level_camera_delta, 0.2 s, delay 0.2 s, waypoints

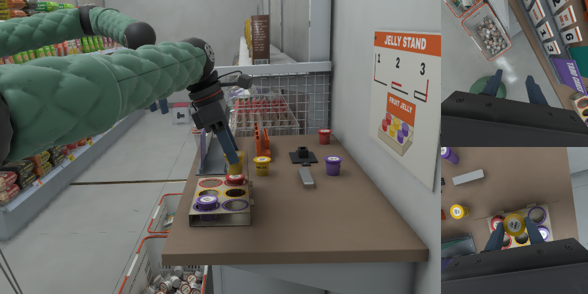R 13 259 788, 34 94 -2, -6 0 -100, 43. L -195 226 1155, 14 98 12, 67 0 -74, 50. Base. Camera 375, -2 29 96, 100 5 0

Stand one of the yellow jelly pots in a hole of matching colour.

R499521499499500501498 L500500500500499500500 B500500500
